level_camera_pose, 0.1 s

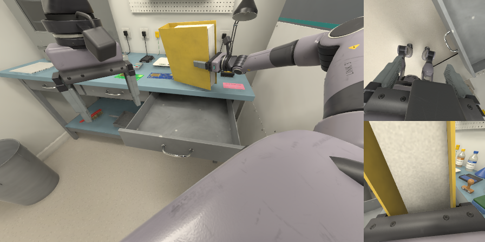R 97 193 679, -74 9 67, 64 -23 74, 73. L -154 161 226, 0 100 0, 83 0 56, 94. Camera 1243, 0 67 74, 100 0 0
R524548420426509567564477574073 L461540306500600500583500556094

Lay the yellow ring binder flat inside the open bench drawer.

R521546416421511560554466577063
